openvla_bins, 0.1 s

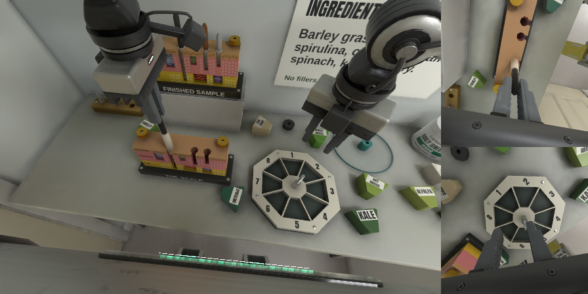R 198 -12 382, 0 54 84, 78 52 -34, 35. L -116 -61 343, 0 54 84, -14 83 -53, 10. Base. Head 5 57. Camera 480, 0 -54 -84

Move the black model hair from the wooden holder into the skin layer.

128 128 128 128 128 128 81 128 131 133 128 128 128 0 128 128 128 128 128
